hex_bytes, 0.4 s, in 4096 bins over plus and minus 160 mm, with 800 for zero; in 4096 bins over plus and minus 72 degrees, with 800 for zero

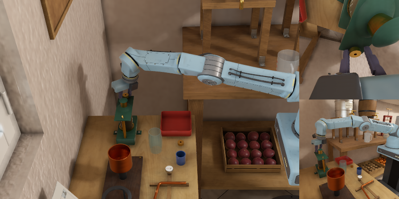R -155 1059 1373, -16 98 12, -84 -7 -54, 34. Camera 1224, -4 62 78, 100 6 0

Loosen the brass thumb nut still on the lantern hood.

8687D17F7819824A90727
